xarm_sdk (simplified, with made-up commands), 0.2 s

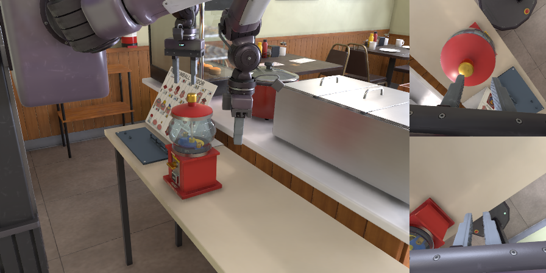R 428 -176 266, -4 -1 -100, -53 -85 3, 16. L 414 91 361, 0 0 -100, -72 70 0, 42. Base. Camera -65 -845 618, 47 79 -39, 86 -50 1
right.set_servo_cartesian([427.7, -176.1, 265.7, 178.3, 1.4, -31.7])
right.set_gripper_position(124)
left.set_servo_cartesian([413.7, 91.2, 361.2, -179.9, -0.1, -134.1])
left.set_gripper_position(324)
base.move(0.0, 0.0, 0.0)

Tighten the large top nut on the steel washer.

right.set_servo_cartesian([427.6, -175.3, 265.8, 178.3, 1.4, -31.7])
left.set_servo_cartesian([387.9, 129.8, 359.7, -180.1, -0.2, -134.0])
